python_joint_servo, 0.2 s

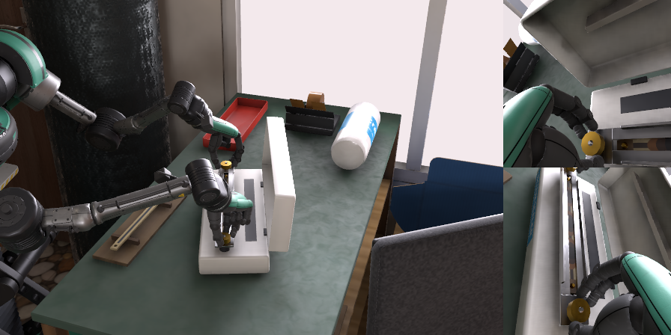R joints 80 21 -55 52 86 -76 -50, 653 -92 88, 0 0 -100, 30 95 0, 26, tips 16 26 125, 24 68 126, 7 65 126, -9 42 57, -22 42 51. L joints 48 18 -24 97 0 -105 52, 600 214 86, 0 -1 -100, -81 -59 1, 26, tips 13 -25 124, 24 -67 126, 6 -65 125, -10 -42 56, -22 -41 52. Torso joints 220. Base. Camera 855 -1092 847, -12 85 -50, 99 14 -1
right.servo_j([1.396, 0.362, -0.961, 0.915, 1.508, -1.318, -0.874])
right.gripper.move(0.026)
right.move_thumb(0.016, 0.026, 0.125)
right.move_index(0.024, 0.068, 0.126)
right.move_middle(0.007, 0.065, 0.126)
right.move_ring(-0.009, 0.042, 0.057)
right.move_little(-0.022, 0.042, 0.051)
left.servo_j([0.846, 0.307, -0.426, 1.684, 0.008, -1.837, 0.911])
left.gripper.move(0.026)
left.move_thumb(0.013, -0.025, 0.124)
left.move_index(0.024, -0.067, 0.126)
left.move_middle(0.006, -0.065, 0.125)
left.move_ring(-0.010, -0.042, 0.056)
left.move_little(-0.022, -0.041, 0.052)
torso.move(0.220)
base.move(0.000, 0.000, 0.000)

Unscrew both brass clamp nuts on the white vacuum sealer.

right.servo_j([1.332, 0.489, -1.006, 1.220, 1.279, -1.159, -0.281])
right.gripper.move(0.037)
right.move_thumb(0.016, 0.020, 0.125)
right.move_index(0.024, 0.072, 0.126)
right.move_middle(0.007, 0.073, 0.125)
right.move_ring(-0.010, 0.040, 0.061)
right.move_little(-0.021, 0.039, 0.055)
left.servo_j([0.792, 0.407, -0.362, 1.752, 0.266, -1.659, 0.570])
left.gripper.move(0.035)
left.move_thumb(0.014, -0.021, 0.124)
left.move_index(0.024, -0.072, 0.126)
left.move_middle(0.006, -0.072, 0.125)
left.move_ring(-0.010, -0.040, 0.061)
left.move_little(-0.021, -0.040, 0.055)
base.move(0.000, 0.000, 0.001)
